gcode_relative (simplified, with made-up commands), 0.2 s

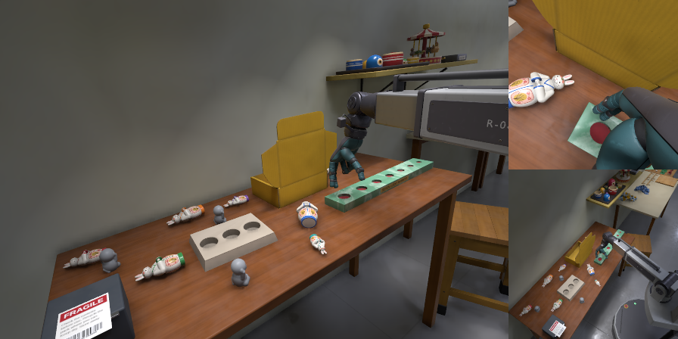R 537 -317 97, -36 38 -85, 82 -30 -48, 93, tips 15 -10 122, 24 103 119, 6 105 123, -9 31 79, -18 33 71. Base. Camera 292 420 415, 60 -73 -33, -79 -60 -10

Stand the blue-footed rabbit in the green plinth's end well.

G91 G1 X18.0 Y21.8 Z-2.4 A0.9 B-6.9 C11.9 S93.1
